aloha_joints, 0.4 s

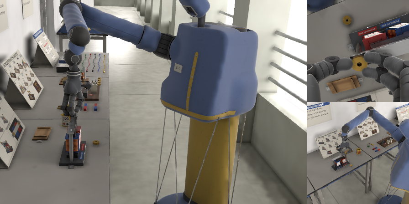R joints 114 30 -109 104 -78 18 131, 754 -117 155, 0 0 -100, 85 53 0, 17, tips 0 -21 158, 15 20 160, -15 18 158. Torso joints 627. Base. Camera 1590 1279 780, -65 -69 -33, -74 68 4
[1.995, 0.521, -1.909, 1.816, -1.368, 0.319, 2.282, 0.11, 0.000, -0.021, 0.158, 0.015, 0.020, 0.160, -0.015, 0.018, 0.158, 0.627, 0.000, 0.000, 0.000]

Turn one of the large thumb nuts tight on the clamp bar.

[1.995, 0.519, -1.911, 1.814, -1.367, 0.322, 2.904, 0.02, 0.000, -0.019, 0.157, 0.015, 0.018, 0.159, -0.015, 0.016, 0.157, 0.628, 0.000, 0.000, 0.000]
